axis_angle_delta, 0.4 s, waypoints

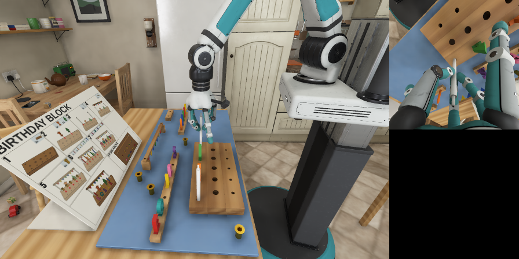R 459 239 127, 0 0 -100, 97 23 0, 6, tips 0 -11 146, 101 -33 139, 7 9 146, -7 9 147, -100 -32 140. Base. Camera 311 825 473, 25 -83 -51, -96 -27 -2

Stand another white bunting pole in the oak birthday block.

position: 0.0 0.0 -0.4; gripper: 0.0; thumb: 0.0 0.6 -0.3; index: 0.0 0.0 0.0; middle: -0.3 -0.3 -0.2; ring: 0.3 -0.4 -0.3; little: -0.1 0.0 -0.1
